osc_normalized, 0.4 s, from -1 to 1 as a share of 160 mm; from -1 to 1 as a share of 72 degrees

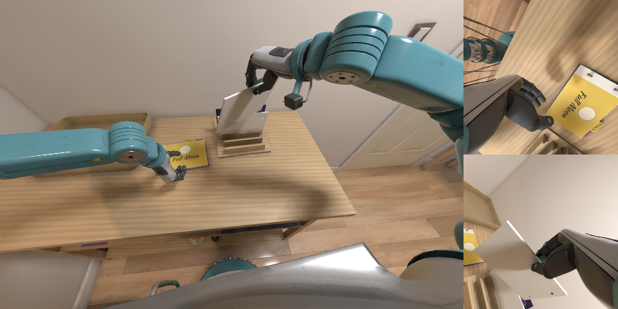R 516 -151 337, 46 9 -89, 76 47 44, 0, tips 16 39 124, 22 53 125, 4 53 125. L 489 102 112, 75 -33 -57, 60 -1 80, 34, tips 15 -23 125, 21 -71 125, 4 -71 125. Base. Head -11 52. Camera 145 -15 548, 61 -12 -79, -20 -98 0

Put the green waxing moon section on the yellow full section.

[-0.092, 0.031, -0.044, 0.136, -0.147, 0.255, 1.00, 0.000, 0.000, 0.000, 0.000, 0.000, 0.000, 0.000, 0.000, 0.000, -0.061, -0.091, 0.216, -0.033, -0.077, -0.220, 0.30, 0.000, 0.000, 0.000, 0.000, 0.000, 0.000, 0.000, 0.000, 0.000, 0.000, 0.000, 0.000, 0.000, 0.000]
